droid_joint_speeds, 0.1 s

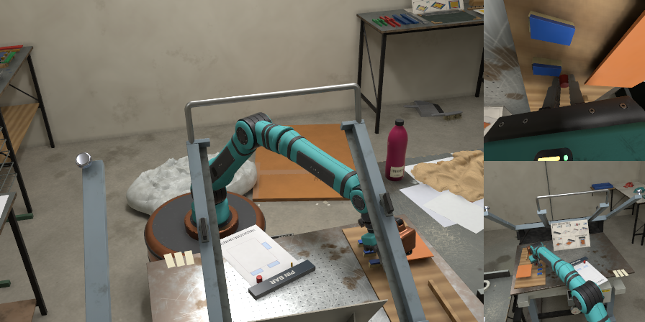R joints 5 36 60 0 57 1, 1096 -97 25, 45 -5 -89, 10 99 0, 17. Base. Camera 1736 -1172 1090, -67 55 -49, 66 75 -6

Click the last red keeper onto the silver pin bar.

[0.03, -0.05, -0.10, 0.02, 0.15, -0.04, 1.00, 0.000, 0.000, 0.00]
